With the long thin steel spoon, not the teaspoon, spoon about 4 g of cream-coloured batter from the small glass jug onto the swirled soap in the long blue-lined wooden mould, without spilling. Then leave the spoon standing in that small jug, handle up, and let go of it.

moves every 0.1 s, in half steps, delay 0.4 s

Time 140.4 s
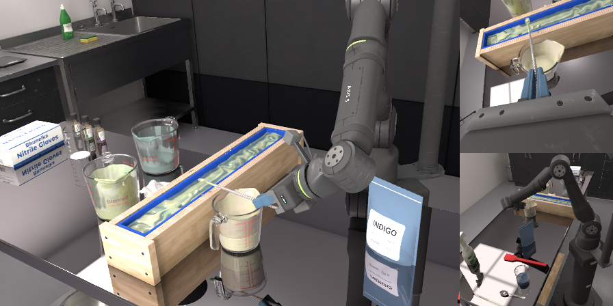C526 R505634468432555549559500581006

R475444517460500445500
R469448521458500445500
R463452527459500447500
R463458527463500453500
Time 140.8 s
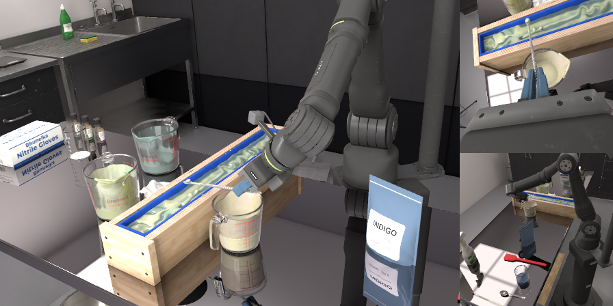C526 R497628473447576539559500581006

R475474517477500469500
R490490506
hold
R502498500
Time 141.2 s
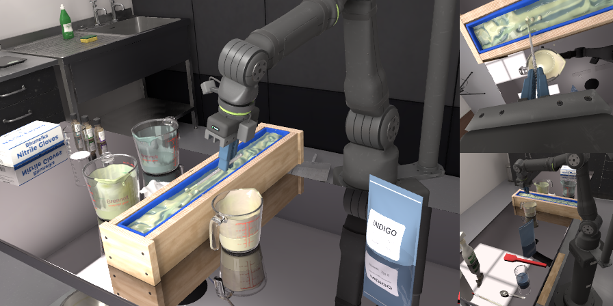C526 R490617477483598512559501581006

R504488498
R508474494
R529468483
R555472470
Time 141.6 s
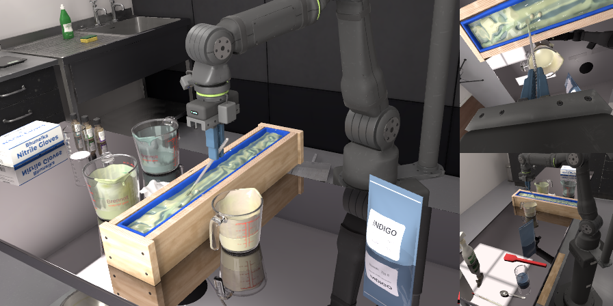C526 R487613480497600501559501581006

R579482458
R589496451500500498500
R585512452496500494500
R569532464492500488500
